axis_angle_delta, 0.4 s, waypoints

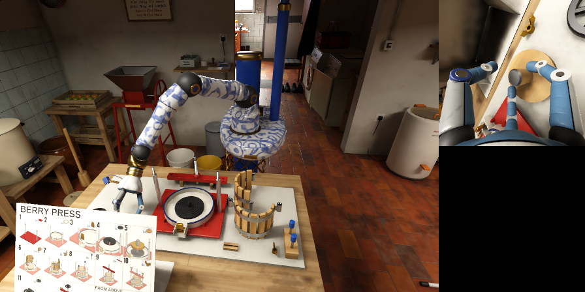R 620 -413 874, 76 -9 -64, -64 8 -76, 56, tips 0 -36 147, 32 18 146, -31 18 147. Base. Camera 1187 55 1545, -84 -14 -52, -15 99 -3

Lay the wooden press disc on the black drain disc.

position: 0.2 0.0 -0.7; rotation: -0.79 -0.49 -0.37 0.2; gripper: 5.7; thumb: 0.0 0.0 0.0; index: 0.0 0.0 0.0; middle: -0.1 0.0 0.0
base: 0.0 0.0 0.0
